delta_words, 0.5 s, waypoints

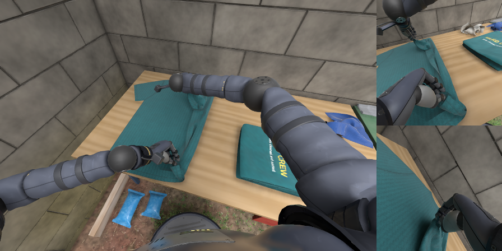R -10 498 644, 28 91 30, -9 -29 95, 0, tips 15 49 120, 17 56 125, 4 53 125, -12 49 122, -28 51 110. L -51 534 243, 45 88 -13, -28 0 -96, 1, tips 15 -36 125, 22 -52 126, 4 -53 126, -12 -47 122, -28 -49 109. Base. Head -10 52. Camera 1388, 0 79 62, 100 0 0

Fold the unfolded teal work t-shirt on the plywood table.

R down 2 tipaway 0t504518490i502483492m500493496r500501500l500501500 L right 1 down 1 tipaway 0 close 1t505464482i497519491m501511494r500500500l500500500 B500500500
